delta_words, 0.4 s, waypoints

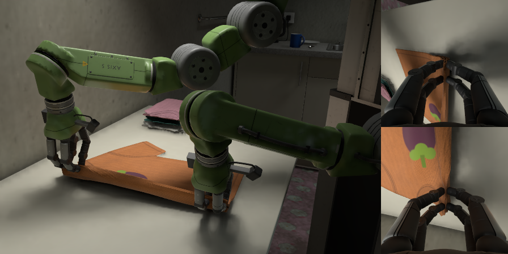R -274 369 788, 2 97 23, -35 22 -91, 1, tips 18 -6 146, 18 11 146, -18 9 147, -18 -6 147. L 61 391 666, 11 88 46, -33 47 -82, 0, tips 18 9 146, 18 -7 147, -18 -7 147, -18 10 146. Base. Camera 426, 1 33 94, 100 -2 0

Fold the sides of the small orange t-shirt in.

R left 8 down 18 near 17 tipnear 1 ccw 1 tipright 1 close 1t500530480i500458471m500458469r500541468 L left 4 down 7 near 10 tipnear 1 ccw 1 tipright 2t500470481i500541468m500543467r500457469 B500500500
